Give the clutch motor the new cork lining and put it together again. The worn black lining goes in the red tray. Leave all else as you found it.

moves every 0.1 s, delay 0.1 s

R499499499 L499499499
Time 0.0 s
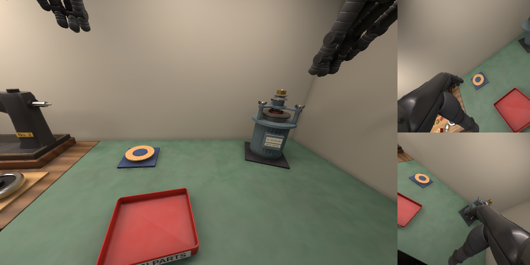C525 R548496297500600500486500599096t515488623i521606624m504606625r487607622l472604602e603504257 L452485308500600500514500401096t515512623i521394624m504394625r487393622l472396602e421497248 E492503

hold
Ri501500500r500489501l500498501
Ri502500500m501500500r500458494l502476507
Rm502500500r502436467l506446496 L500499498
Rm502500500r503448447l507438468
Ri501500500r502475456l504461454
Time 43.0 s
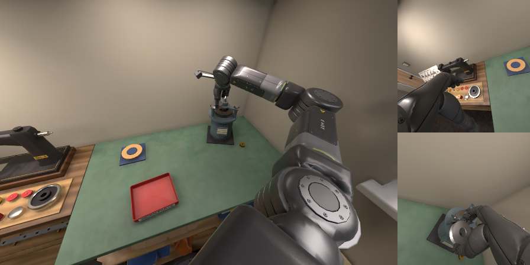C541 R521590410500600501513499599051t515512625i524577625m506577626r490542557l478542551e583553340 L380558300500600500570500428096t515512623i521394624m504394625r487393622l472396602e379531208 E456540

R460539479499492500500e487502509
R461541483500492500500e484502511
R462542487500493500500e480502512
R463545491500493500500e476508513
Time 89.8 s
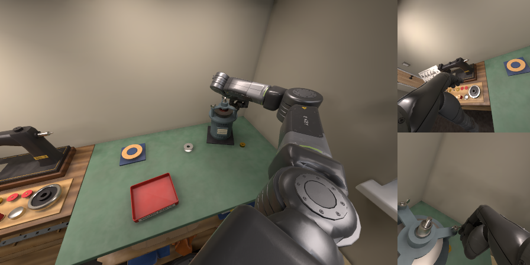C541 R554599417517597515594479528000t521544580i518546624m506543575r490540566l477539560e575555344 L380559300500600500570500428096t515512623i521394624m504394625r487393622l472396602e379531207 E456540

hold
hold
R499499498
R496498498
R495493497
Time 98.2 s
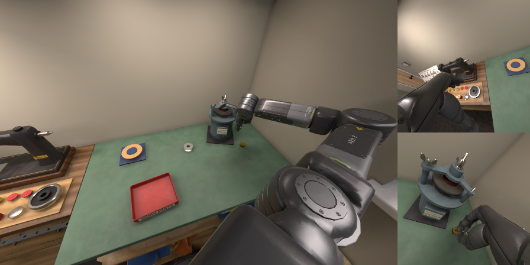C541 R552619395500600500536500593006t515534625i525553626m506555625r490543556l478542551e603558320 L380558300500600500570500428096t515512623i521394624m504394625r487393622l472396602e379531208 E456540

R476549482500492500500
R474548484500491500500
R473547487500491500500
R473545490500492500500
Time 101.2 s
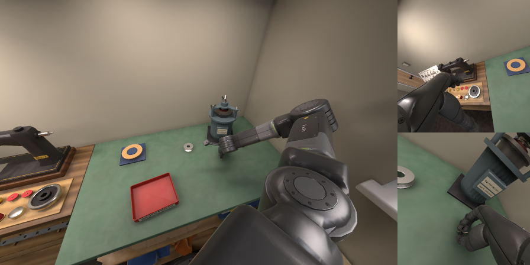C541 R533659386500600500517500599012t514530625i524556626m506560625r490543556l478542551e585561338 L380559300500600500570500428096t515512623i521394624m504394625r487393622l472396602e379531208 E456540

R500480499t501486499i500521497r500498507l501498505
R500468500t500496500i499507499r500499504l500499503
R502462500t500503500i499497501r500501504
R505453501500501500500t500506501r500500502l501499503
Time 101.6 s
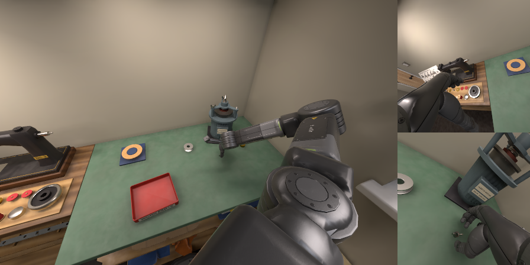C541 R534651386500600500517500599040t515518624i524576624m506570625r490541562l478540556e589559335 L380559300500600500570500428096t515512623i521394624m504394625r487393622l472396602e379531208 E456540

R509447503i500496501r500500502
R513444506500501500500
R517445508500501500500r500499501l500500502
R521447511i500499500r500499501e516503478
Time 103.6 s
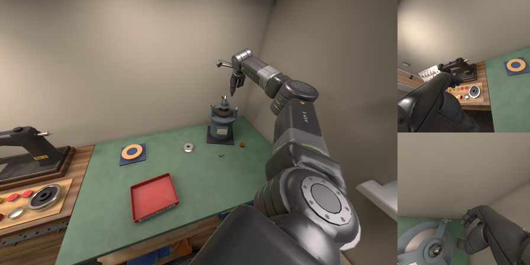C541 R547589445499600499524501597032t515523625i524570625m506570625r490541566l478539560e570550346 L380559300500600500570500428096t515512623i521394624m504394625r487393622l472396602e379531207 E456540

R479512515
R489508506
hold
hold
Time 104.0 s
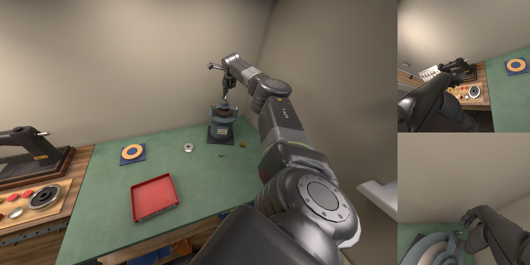C541 R540593451500600499525501597032t515523625i524570625m506570625r490541566l478539560e555551351 L380559300500600500570500428096t515512623i521394624m504394625r487393622l472396602e380531207 E456540

hold
hold
R499501499501494500500t500502499
R499504499501488500500t500506499i500498500m500498500r500500499l500500499
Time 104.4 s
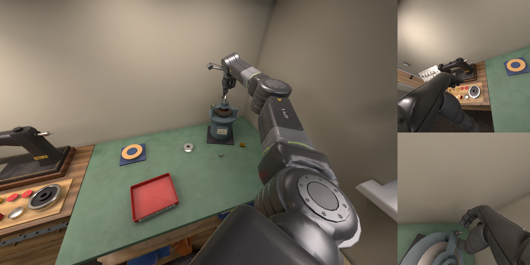C541 R539593451500600500525500597032t515523625i524570625m506570625r490541566l478539560e555551352 L380559300500600500570500428096t515512623i521394624m504394625r487393622l472396602e379531207 E456540

R501506499500485500500t500503500i500499500r500499500
R501507498500485500500t500502500m500499500
R501508498500485500500t500506499i500497500m500496499r500500499l501500499
R500507498500486500500t500501500i500501500m500499500r500501500l501500500
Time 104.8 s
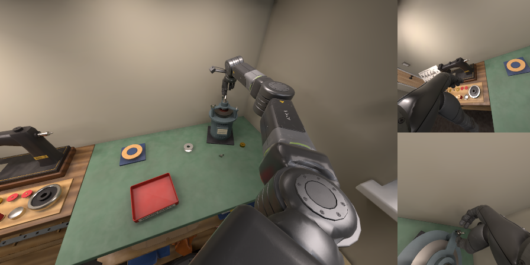C541 R539596452500600500505500600027t515527624i524569625m506569625r490540566l478539559e557552351 L380559300500600500570500428096t515512623i521394624m504394625r487393622l472396602e379531207 E456540

R499505498500491501500t500505499i500498500m500497499r500501499
R499504498t500496501m500501501r500500501l500500501
R500501498500499500500i500499500
hold
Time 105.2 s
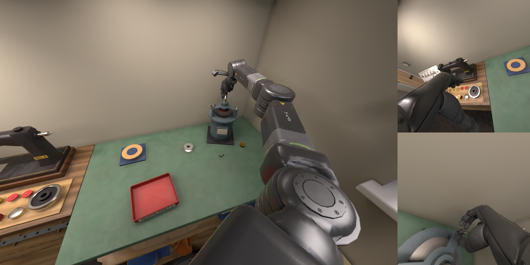C541 R539599452500600500494500600023t515529624i524567625m506567625r490540566l479539559e559554351 L380559300500600500570500428096t515512623i521394624m504394625r487393622l472396602e379531207 E456540

hold
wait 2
Rt500506500i500496500m500494500
hold
Ri500496500m500494499
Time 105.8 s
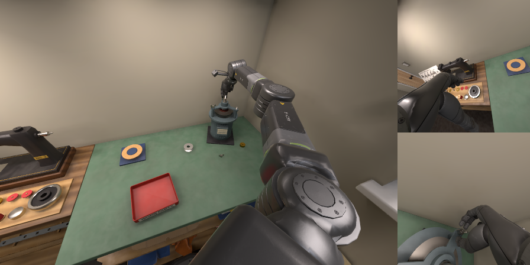C541 R539599452500600500494500600022t515529625i524566625m506565626r490540566l479539560e558554351 L380559300500600500570500428096t515512623i521394624m504394625r487393622l472396602e379531207 E456540

Rt500505499i500496500m500494499
Rt500505500i500496500m500494500
Ri500496500
Rt500499500i500495500m500495500
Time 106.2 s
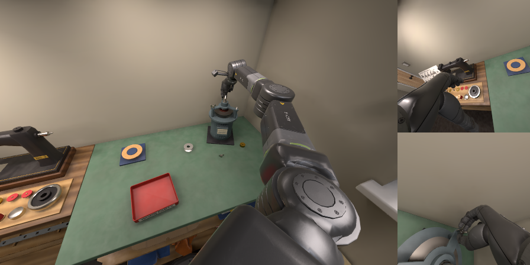C541 R539599452500600500494500600011t515534625i524561625m506558625r490540566l479539560e558554351 L380559300500600500570500428096t515512623i521394624m504394625r487393622l472396602e379531207 E456540

Ri500495500m500500499
Ri500495500
Ri500495500
Rt500506499i500499500m500497500
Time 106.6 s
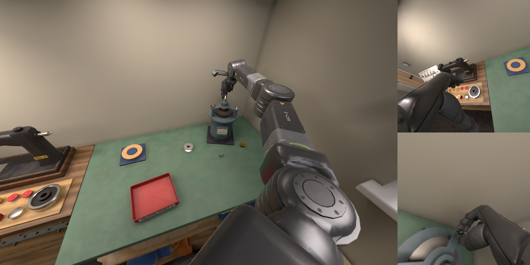C541 R539599452500600500494500600010t515532625i524555626m507558625r490540566l479539560e558554351 L380559300500600500570500428096t515512623i521394624m504394625r487393622l472396602e379531207 E456540

Rt500510498i499498499m500495499r500500497l501501498
Rt500508498i499499499
Rt500508498i499497498r500500497l501500497
Rt500508497i499496498m499495498r500500497l500500498
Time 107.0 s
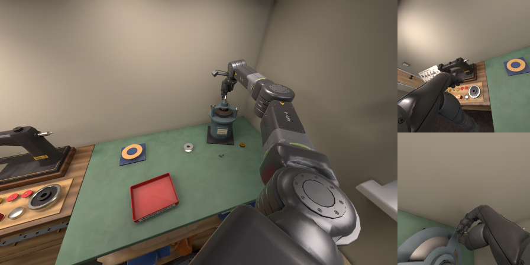C541 R539599452500600500494500600008t516534625i524556626m507557626r490540564l479540558e558554351 L380559300500600500570500428096t515512623i521394624m504394625r487393622l472396602e379531207 E456540

R500497498t501509497r500500497l500500498
R500496498r500500497l500500498
R500494498r500500497l501501498
R500493498l501501498
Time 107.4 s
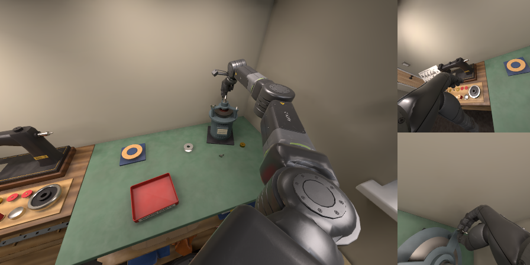C541 R539599451500600500494500600007t516534624i524556625m506556625r490540561l479540555e558554351 L380559300500600500570500428096t515512623i521394624m504394625r487393622l472396602e379531207 E456540

R500493498t500508498r500501497l500501498
R500492498
R500492498l500500498
R499489498
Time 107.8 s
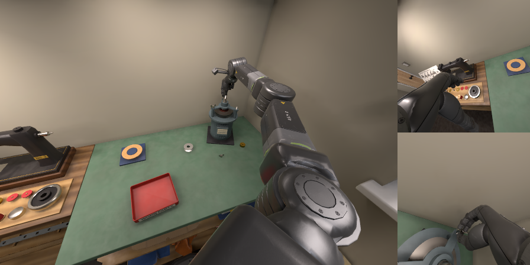C541 R539596451500600500494500600007t516534624i524556625m506556625r490541558l478541553e558553351 L380559300500600500570500428096t515512623i521394624m504394625r487393622l472396602e379531207 E456540

R498485497r500501499l500501498
R494481494
R487478488
R477477481t499508498m500495498r499501499
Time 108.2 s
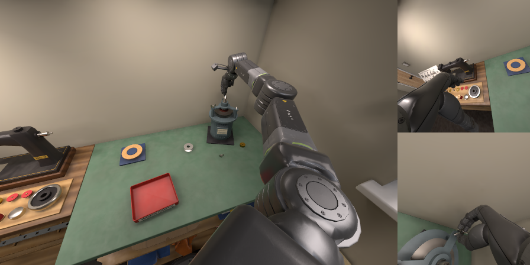C541 R538591450500600500494500600007t516534624i524556625m506556625r490542557l478542551e558551351 L380559300500600500570500428096t515512623i521394624m504394625r487393622l472396602e379531207 E456540

R468476474500499500500
R460479469t500510497m500494497r499501499
R456486465500499500500t500511496i499495498
R454497465t500513496m499493496r500501500
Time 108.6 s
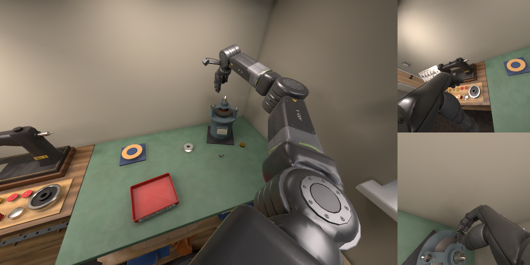C541 R525583441500600500493500600007t515534624i524556625m506556625r490542556l478542551e564549349 L380559300500600500570500428096t515512623i521394624m504394625r487393622l472396602e379531207 E456540

R457511466
R460524469500499500500e502505499
R465534472t500512496e501507500
R471542477e499508501
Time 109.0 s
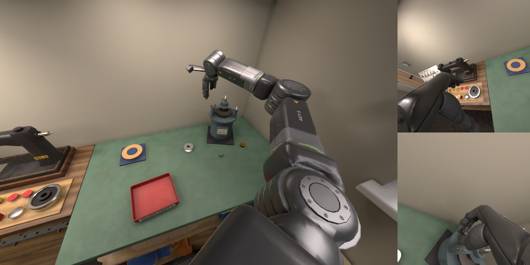C541 R508589428501600501492499600006t515535624i524555625m506556625r490543556l478542551e566550348 L380559300500600500570500428096t515512623i521394624m504394625r487393622l472396602e380531208 E456540

R477548481499499501500
R481551484t500508498i499497499m500495498
R485553487
R487554489500499500500
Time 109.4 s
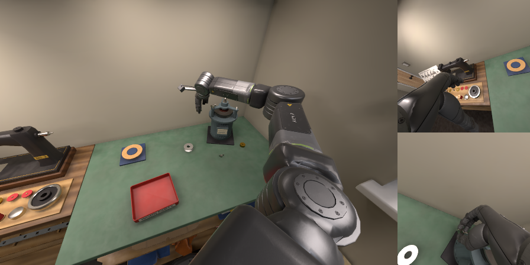C541 R499608421500600500492500600007t515534624i523556625m506556625r490543556l478542551e565554349 L380559300500600500570500428096t515512623i521394624m504394625r487393622l472396602e380531208 E456540

R490555491
R493555493
R495556495500499500500
R497554496
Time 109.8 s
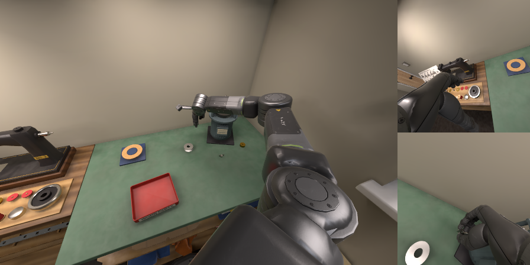C541 R495631419500600500491500600007t515534624i523556625m506556625r490543556l478542551e562561350 L380559300500600500570500428096t515512623i521394624m504394625r487393622l472396602e380531207 E456540

R497553497501499500500t500510497m500494497
R498543498t500511497i499495499m500493497
R499531498t500512496i499495498e489511501
R500520498
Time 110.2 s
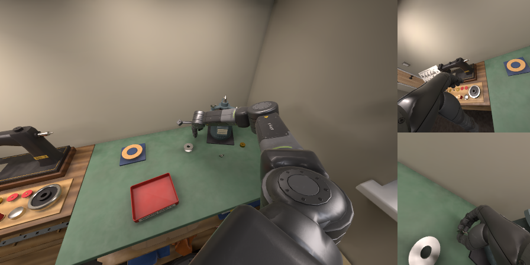C541 R494651418500600500490500599007t515534624i523556625m506556625r490543556l478542551e556569350 L380559300500600500570500428096t515512623i521394624m504394625r487393622l472396602e380531207 E456540

R500516498t499508498i500497499m500494498
R500514498m500494497
R500513499
R500509499
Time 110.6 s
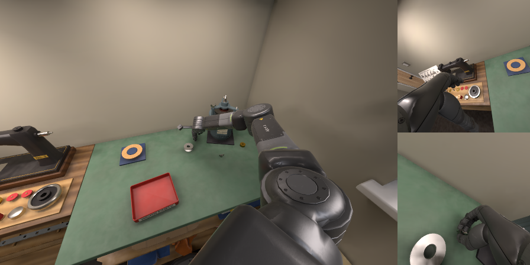C541 R495658418500600500490500599007t515534625i524555625m507556625r490543556l478542551e553571351 L380558300500600500570500428096t515512623i521394624m504394625r487393622l472396602e380531207 E456540

R500504499
Rt500510497
Rt501511497i499497499
Rt501512496m499493497
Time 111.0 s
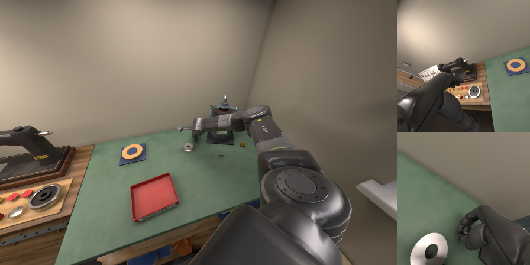C541 R494659418500600500490500599007t515534625i524555625m507556625r490543556l478542551e552573351 L380558300500600500570500428096t515512623i521394624m504394625r487393622l472396602e380531208 E456540

R500499499t501513495i499496498
Rt501513496m499493496
Rm500492496
hold
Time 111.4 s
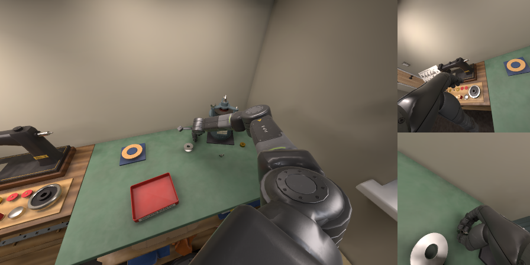C541 R494659418500600500490500599006t515534624i524555625m506556625r490543556l478542551e552573351 L380558300500600500570500428096t515512623i521394624m504394625r487393622l472396602e380531208 E456540

hold
hold
hold
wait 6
R500499499500501500500t500507498i499498499m499496498
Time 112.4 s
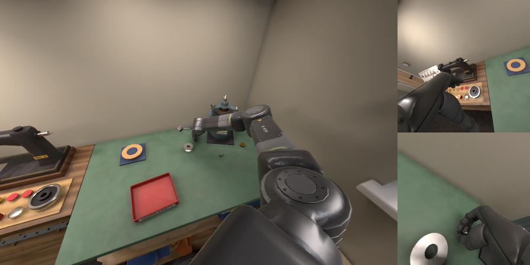C541 R494659418500600500490500599006t515534624i524555625m507556625r490543556l478542551e552573351 L380558300500600500570500428096t515512623i521394624m504394625r487393622l472396602e380531208 E456540

R501500499t500501500i500499500m500499500
R500500499500501500500t500499500i500501500m500501500
Rt500498500i500501500m500501500
Rt500497500i500502500m500502500
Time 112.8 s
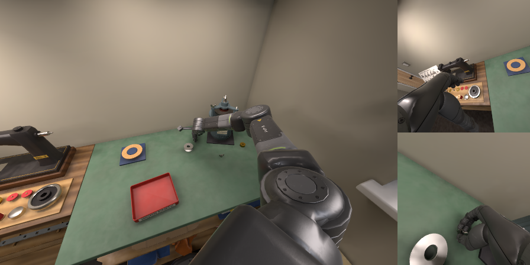C541 R494659418500600500491500600009t515534624i524557625m507557626r490543556l478542551e552573351 L380558300500600500570500428096t515512623i521394624m504394625r487393622l472396602e380531208 E456540

Rt500496500i500503500m500502500
Rt500491500i500510500m500510500r500499502l500499501
R500498498t500486500i500512500m500515499r500500504l501498505
R501490498t500486500m500516499r500499504l500498504
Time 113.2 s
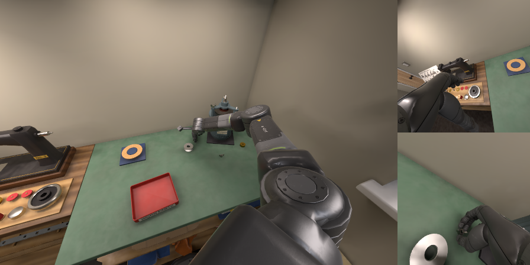C541 R494659418500600500491500600019t515529624i524563625m507563625r490543557l478541551e552573351 L380558300500600500570500428096t515512623i521394624m504394625r487393622l472396602e380531208 E456540

R501479499500501500500t500489500m500508500r500497504l501499506
R500466501500502501500t499500500m500500501r500497504
R500458501500504500500t500504500m500496500r500499504l501500504
R501448505500506500500m500496500r500501503
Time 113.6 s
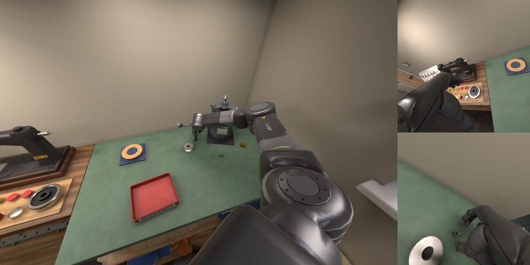C541 R495651418500600500493500600038t515519624i524570625m507573625r490540563l479539558e554570351 L380558300500600500570500428096t515512623i521394624m504394625r487393622l472396602e380531207 E456540

R502442509500507500500t500503500r500500502
R504440514500507500500r500500502
R505441516500507500500
R508443519500507500500
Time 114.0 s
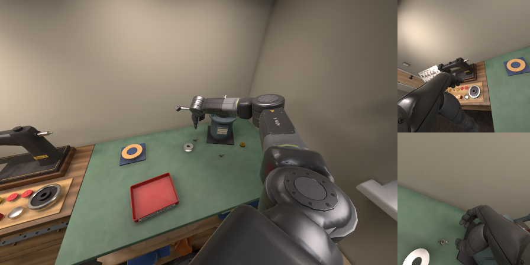C541 R496629423500600500502500600033t515523624i524570625m507570625r490540565l479539559e557563351 L380558300500600500570500428096t515512623i521394624m504394625r487393622l472396602e380531208 E456540

R511444520500507500500
R515444520500507499500
R520445517500507499500
R526449510500507500500
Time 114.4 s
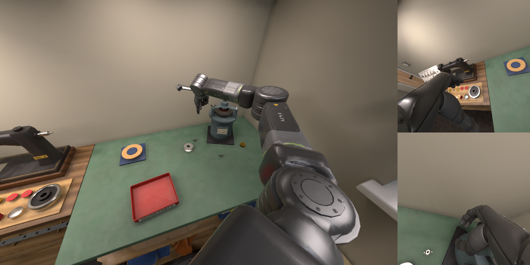C541 R501607431500600500512500599033t515523624i524570625m507570625r490540566l479539559e556556351 L380558300500600500570500428096t515512623i521394624m504394625r487393622l472396602e380531207 E456540

R532454501501507500500
R537466489501507500500
R537479480500506500500
R529494478500505500500
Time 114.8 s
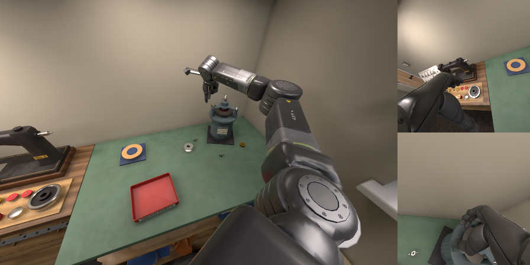C541 R513592430500600500521500598033t515523624i524570625m507570625r490540566l479539559e562551350 L381558300500600500570500428096t515512623i521394624m504394625r487393622l472396602e380531207 E456540

R518504482500504500500
R508506489
R503503495
hold
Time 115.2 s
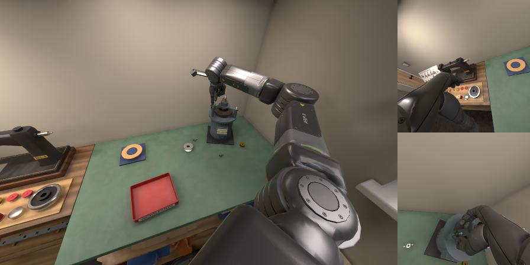C541 R520593425500600500525500597033t515523624i524570625m507570625r490540566l479539559e571552346 L380558300500600500570500428096t515512623i521394624m504394625r487393622l472396602e379531208 E456540

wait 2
R500498498
R500499498500499500500t500502500i500498500m500498500
R499500498500493500500i499500500m500499500
R500502499500487500500t500506499i499498500m499497499r500500499l500500499
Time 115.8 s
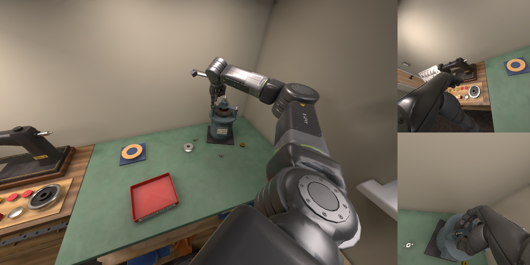C541 R520593425500600500524500597031t515523624i524569625m507569625r490540566l479539559e572552346 L380558300500600500570500428096t515512623i521394624m504394625r487393622l472396602e380531207 E456540

R500503499500484500500t500502500i500498500m500498500r500500501l500499500
R500504498500483500500t500503500i500498500r500500499
R500505498500482500500t500499501m500500501r500500501l500500501
R500505498501482500500t500502500i500499500m500499500r500500499
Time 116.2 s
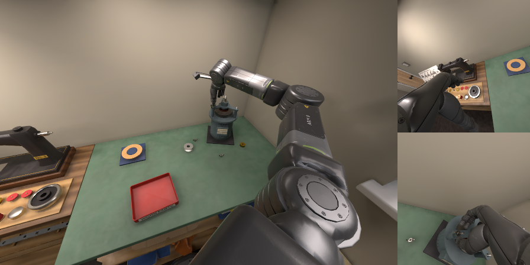C541 R520595425500600500506500600026t515527624i524568625m507567625r490540566l479539559e575553344 L380558300500600500570500428096t515512623i521394624m504394625r487393622l472396602e380531207 E456540

R500505499501483500500t500499500m500500501r500500501
R500504499500483500500
R500504499500483500500
R500503498500484500500i500501500m500500499
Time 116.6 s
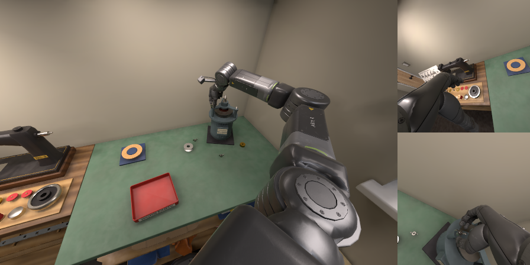C541 R520597425500600500482500598025t515527624i524567625m507567626r490540566l478539560e578554343 L380558300500600500570500428096t515512623i521394624m504394625r487393622l472396602e379531208 E456540

R500502498500489500500m500500499
R500501498
hold
hold
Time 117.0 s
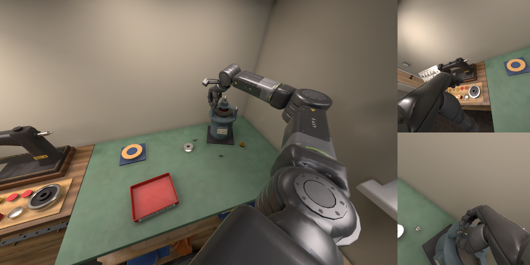C541 R520599425500600500466500594026t515526624i524568625m507567625r490540567l478539560e579555342 L380558300500600500570500428096t515512623i521394624m504394625r487393622l472396602e379531207 E456540

hold
Rt500502500i500498500m500498500
Rt500504500i500496500m500496500
Rm500496500
Rt500504500i500496500m500495500
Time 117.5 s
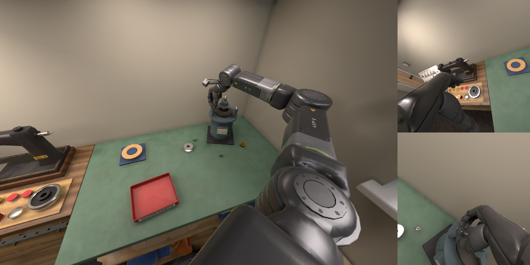C541 R520599425500600500467500594022t515528624i524565625m507565625r490540567l478539560e579555342 L380558300500600500570500428096t515512623i521394624m504394625r487393622l472396602e379531207 E456540

Rt500503500i500496500m500495500
Rt500503500i500496500m500495500
Rt500503500i500496500m500495500
Rt500503500i500496500m500495500
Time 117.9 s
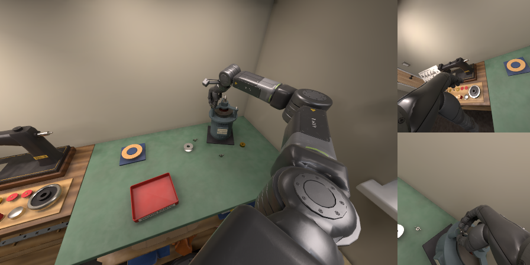C541 R520599425500600500467500594013t515532624i524560625m506559625r490540567l478539560e579555342 L380558300500600500570500428096t515512623i521394624m504394625r487393622l472396602e379531207 E456540

Rt500504500i500496500m500495500
Rt500499500i500495500m500501500
Rt500501500i500499500m500499500
Rt500507498i499498499m499496498r500500498l501500499
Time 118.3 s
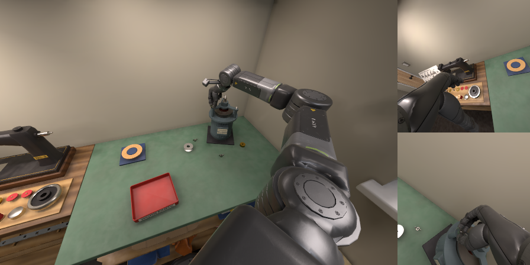C541 R520599425500600500467500594010t515532625i524557626m507557626r490540567l478539560e579555342 L380558300500600500570500428096t515512623i521394624m504394625r487393622l472396602e380531207 E456540

Rt501511497i499497498m499494497r500500497l501500497
Rt501509498i499497499m500495498
Rt500508497m500496498r500500497
Ri499496499r500500497l501500497
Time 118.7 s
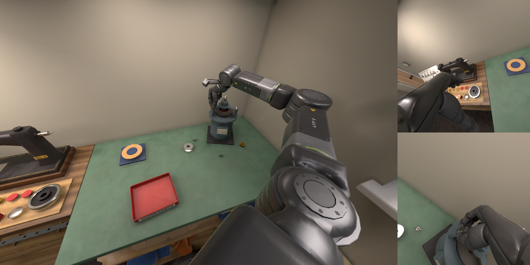C541 R520599425500600500467500594007t516535624i524558625m506555625r490540564l479539557e579555342 L380558300500600500570500428096t515512623i521394624m504394625r487393622l472396602e379531207 E456540

hold
R500497499t499507498r500500497
R500496499r500500497l500500498
R500495499
